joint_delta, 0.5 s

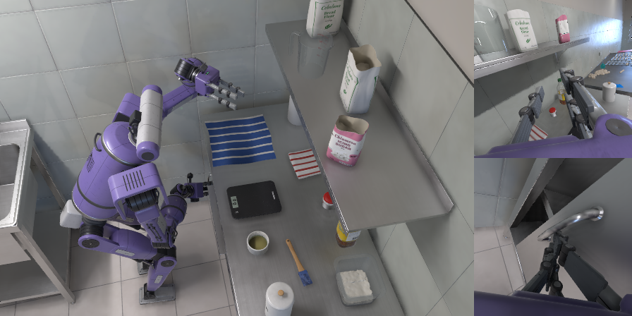R joints 38 5 -65 76 -47 -45 -146, 394 232 507, 69 41 -59, 71 -50 49, 0. L joints 97 59 2 136 -112 79 41, 506 24 1353, 70 -71 -7, -72 -70 0, 40. Torso joints 351. Camera 286 -1210 2506, 11 63 -77, 98 -19 -1

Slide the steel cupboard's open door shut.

R546381494353466510547501 L499500502500501499499500
